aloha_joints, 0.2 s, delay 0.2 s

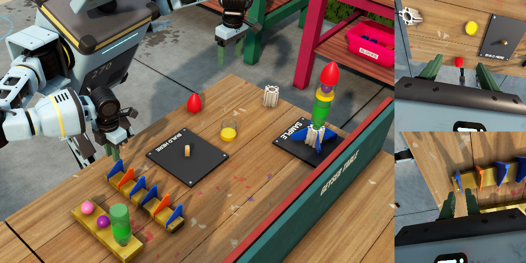R joints 124 66 -95 133 -88 88 -19, 379 -274 108, 0 0 -100, 100 -8 0, 23. L joints 141 36 -89 94 110 -103 53, 501 177 294, 0 0 -100, -14 -99 0, 73. Torso joints 391. Base. Camera 1185 -928 1105, -44 60 -66, 80 61 2
[2.460, 0.628, -1.546, 1.645, 1.919, -1.795, 0.923, 0.66, 2.156, 1.153, -1.658, 2.313, -1.539, 1.543, -0.335, 0.20, 0.391, 0.000, 0.000, 0.000]

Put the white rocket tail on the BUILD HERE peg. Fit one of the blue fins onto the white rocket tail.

[2.350, 0.794, -1.599, 1.653, 1.794, -1.728, 0.686, 0.66, 2.154, 1.153, -1.660, 2.312, -1.541, 1.542, -0.335, 0.20, 0.392, 0.000, 0.000, 0.000]
